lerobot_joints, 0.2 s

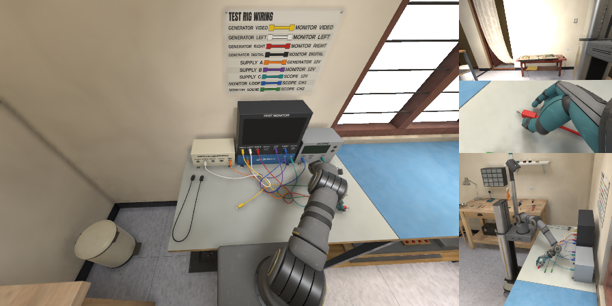R joints 38 72 5 59 127 -88 20, 334 -409 18, -22 -70 -68, -96 30 0, 15, tips 12 20 104, 13 59 105, 5 37 62. Torso joints 563. Base. Head -3 45. Camera 21 153 718, 71 -4 -71, -5 -100 0
{"j1.pos": 38.3, "j2.pos": 72.2, "j3.pos": 4.7, "j4.pos": 58.7, "j5.pos": 127.3, "j6.pos": -88.2, "j7.pos": 19.6, "grip.pos": 19, "thumb_x.pos": 12.4, "thumb_y.pos": 20.3, "thumb_z.pos": 104.1, "index_x.pos": 12.6, "index_y.pos": 59.4, "index_z.pos": 105.0, "middle_x.pos": 5.1, "middle_y.pos": 36.9, "middle_z.pos": 61.8, "t1.pos": 563.5, "forward.pos": 0.0, "left.pos": 0.0, "turn_left.pos": 0.0, "pan.pos": -3.0, "tilt.pos": 44.9}

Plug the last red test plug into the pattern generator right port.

{"j1.pos": 38.2, "j2.pos": 73.1, "j3.pos": 4.7, "j4.pos": 58.2, "j5.pos": 127.1, "j6.pos": -87.7, "j7.pos": 19.9, "grip.pos": 20, "thumb_x.pos": 12.4, "thumb_y.pos": 19.5, "thumb_z.pos": 104.2, "index_x.pos": 12.5, "index_y.pos": 59.7, "index_z.pos": 105.1, "middle_x.pos": 5.0, "middle_y.pos": 37.1, "middle_z.pos": 62.0, "t1.pos": 563.5, "forward.pos": 0.0, "left.pos": -0.2, "turn_left.pos": 0.0, "pan.pos": -3.2, "tilt.pos": 44.9}
